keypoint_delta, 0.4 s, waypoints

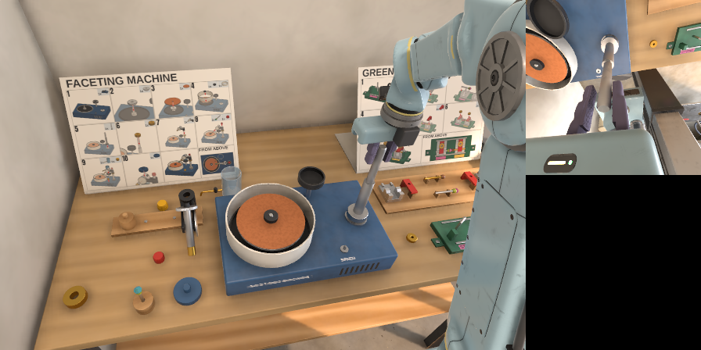R 256 427 488, 0 100 0, 98 0 22, 25. Base. Camera 690, 3 71 70, 100 -4 0

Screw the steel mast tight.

R494499507521501468480501536 B499500500
